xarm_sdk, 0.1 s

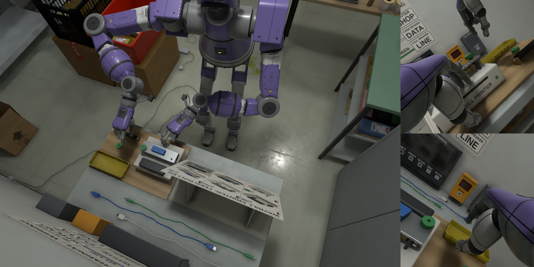R 512 -306 138, 36 -5 -93, 92 -12 36, 22, tips 15 21 124, 15 73 125, 6 43 74, -10 40 66. L 446 -152 52, 45 -26 -85, -73 44 -52, 60, tips 15 -9 124, 24 -85 126, 6 -84 125, -10 -40 66. Base. Camera 887 151 1086, -43 -15 -89, -22 97 -6
right.set_servo_cartesian([511.6, -305.9, 138.0, 158.8, 0.2, 82.5])
right.set_gripper_position(197)
right.move_thumb(14.9, 20.8, 124.4)
right.move_index(15.3, 72.7, 125.0)
right.move_middle(6.1, 43.4, 74.0)
right.move_ring(-9.9, 40.3, 65.7)
left.set_servo_cartesian([446.3, -151.9, 52.2, -148.7, 0.1, -120.6])
left.set_gripper_position(533)
left.move_thumb(15.1, -9.2, 124.4)
left.move_index(24.1, -84.7, 125.5)
left.move_middle(6.2, -84.3, 125.2)
left.move_ring(-9.8, -40.3, 66.3)
base.move(0.0, 0.0, 0.0)

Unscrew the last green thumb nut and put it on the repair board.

right.set_servo_cartesian([514.1, -278.7, 143.9, 160.6, -0.2, 73.6])
right.set_gripper_position(198)
right.move_index(15.1, 72.7, 125.0)
right.move_middle(6.0, 43.5, 74.0)
right.move_ring(-9.8, 40.3, 65.8)
left.set_servo_cartesian([445.7, -150.6, 44.9, -150.0, 0.0, -120.6])
left.set_gripper_position(404)
left.move_thumb(15.2, -9.3, 124.4)
left.move_index(24.2, -84.5, 125.5)
left.move_middle(6.0, -74.5, 124.8)
left.move_ring(-9.7, -40.6, 66.0)
